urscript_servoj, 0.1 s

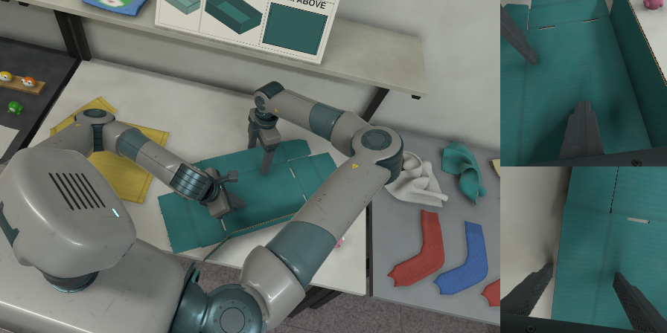R joints 101 30 -118 94 -79 73 -69, 620 -188 781, -8 -6 -99, -79 -61 10, 96. L joints 62 6 -85 124 -144 87 57, 444 -181 780, 35 -47 -81, -80 -60 0, 0. Torso joints 589. Base. Camera -39 -209 1745, 54 3 -84, 28 -95 14
servoj([1.7663, 0.5182, -2.0536, 1.6332, -1.3749, 1.2736, -1.1969]) # right
rq_move(64) # right
servoj([1.0888, 0.1077, -1.4846, 2.1664, -2.5051, 1.5177, 0.9875]) # left
rq_move(255) # left
set_torso([0.589])
set_base([0.000, 0.000, 0.0000])

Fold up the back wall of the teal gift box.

servoj([1.7672, 0.5274, -2.0556, 1.6434, -1.3799, 1.2712, -1.1944]) # right
servoj([1.0851, 0.1081, -1.4907, 2.1558, -2.5070, 1.5139, 0.9837]) # left
set_base([0.000, 0.000, 0.0001])
